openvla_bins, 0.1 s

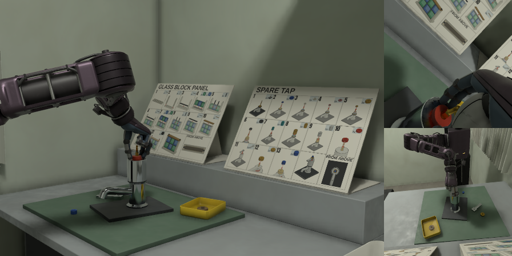R -162 78 1300, -1 99 11, 75 -6 66, 29, tips 12 18 104, 21 59 105, 5 59 105, -8 35 47, -18 35 43. Camera 1202, 1 -99 -11

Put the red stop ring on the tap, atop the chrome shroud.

128 128 128 128 128 128 113 128 128 128 128 128 128 128 128 128 128 128 129 128 128 129
